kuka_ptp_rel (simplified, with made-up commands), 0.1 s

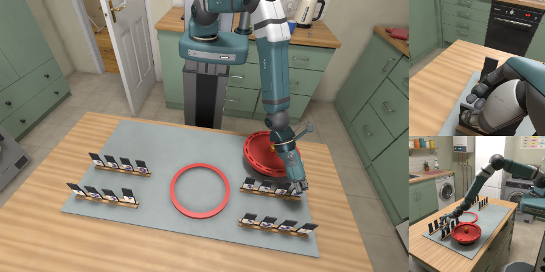R joints -35 64 87 -19 47, 604 427 902, 0 54 -84, 100 -1 0, 11, tips 15 33 124, 21 59 126, 4 60 126. Torso joints 764. Base. Camera 1002 129 1479, -69 -7 -72, -15 99 5

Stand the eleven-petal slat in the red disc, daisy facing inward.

PTP_REL {A1 0.04, A2 0.12, A3 -0.13, A4 -0.01, A5 -0.03}
GRIP(3.1)
SET_thumb({thumb_x 0.1, thumb_y 1.0, thumb_z 0.0})
SET_index({index_x 0.0, index_y -3.1, index_z 0.1})
SET_middle({middle_x 0.0, middle_y -3.3, middle_z 0.1})
